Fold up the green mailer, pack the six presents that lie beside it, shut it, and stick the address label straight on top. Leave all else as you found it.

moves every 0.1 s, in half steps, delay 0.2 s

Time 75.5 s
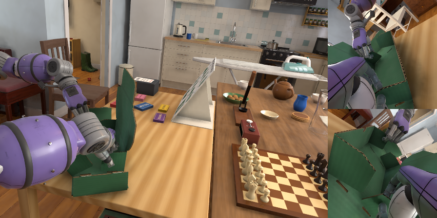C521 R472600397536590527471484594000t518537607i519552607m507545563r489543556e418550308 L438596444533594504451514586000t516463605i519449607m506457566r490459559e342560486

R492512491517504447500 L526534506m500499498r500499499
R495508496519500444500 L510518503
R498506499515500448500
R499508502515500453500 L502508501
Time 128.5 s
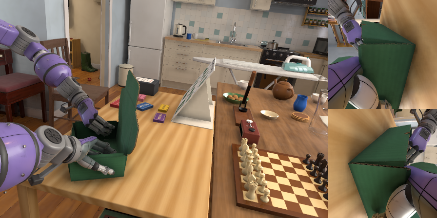C521 R472602393578561517477503597029t516525624i521571626m504567625r487564622e418542298 L459601444578562512480506598009t514470625i521446623m504447624r488447621e364536496

L501534496514492488500
L501534496510494487500r500501499
L501530496506496489500t503483495m500501500
L501520496502502491500
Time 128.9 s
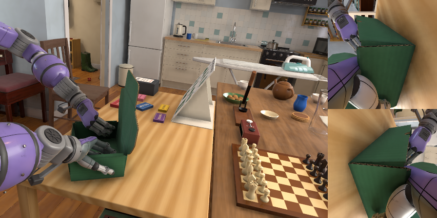C521 R471602393578561517477503597029t516525624i521571626m504567625r487564622e418541298 L459602445576561522472499596005t513467625i521447623m504447624r488447622e363539495

L501512496501504493500
L501510496501504493500i500500499
hold
hold
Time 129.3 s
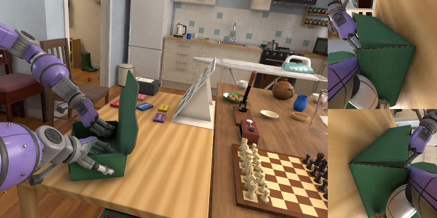C521 R471602393577561517477502597029t516525624i521571626m504567625r487564622e418541298 L459602445574562524471498596005t512467624i521446623m504446624r487447621e363539495

hold
R500498503500502500500
R499488504502500501500
R498476506510500503500t500499500i500501500m500501500r500501500 Lt503484495
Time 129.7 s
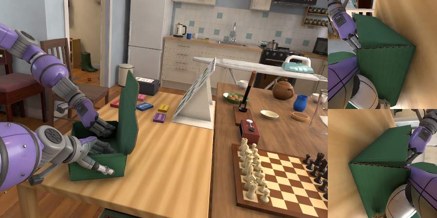C521 R472602393578561517477503597029t516525624i521571626m504567625r487564622e418541298 L459602445575562524471498596006t513467625i521446623m504446624r487447621e362539495

R498468506519502508500t500498500i500502500m500502500r500502500
R498464503534504512500t500498500i500503500m500503500r500503500
R497464500548506513500t499499500i500503500m500504500r500504500
R495470496559508516500t499495499i500508499m500509500r500511500 Li500502500
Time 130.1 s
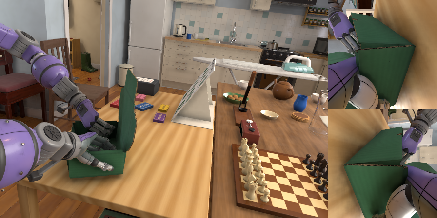C521 R470598394575562522476495597033t516522625i521572626m504568625r487565622e417540296 L459602445575561524471498596006t513466624i521445623m504446624r487447621e362540495

R496476492559512519500t499490499i500514499m500514500r500518500 Lt502485495m500502499
R503480480553528524500t499485499i500516500m500516500r500515500
R513484467544544532500t499485499i500509500m500512500r500514499
R518488455534554537500t500490499m500507500
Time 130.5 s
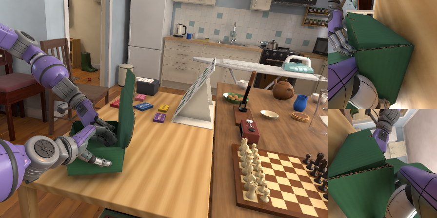C521 R469591394569559541485456588054t515511624i521582625m504578625r487577622e404551292 L460602444576561523472498596005t513466624i521445623m504446624r487447621e362540495

R522490446526560544500t500498500
R523488436517562549500t501504501e439546528
R519480434510560554500t501505501e474526523
R505458448504558559500e512514527
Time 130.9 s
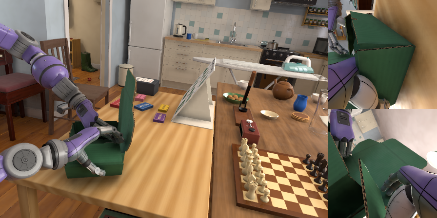C521 R473588385566568533530436571078t514497624i521591625m504591625r487591621e386565296 L460602444576561523472498596005t513466624i521445623m504446624r487446621e362540494

R487440474498550560500t500502500e544506540
R474446500495538555500e562506554
R470468522494526546500
R471480536493522541500
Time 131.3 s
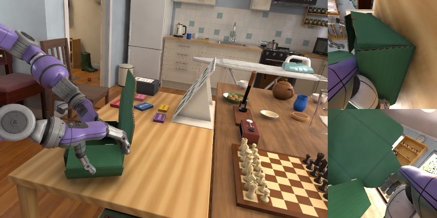C521 R473580374542590514577457546074t515502624i521591625m504591625r487591621e387569301 L460602444575561524472498596005t513466624i521445623m504446624r487446621e362540494

R475484547491520537500
R477492564493516528500
R478496579494512521500 Lt502486496
R480498586493512518500
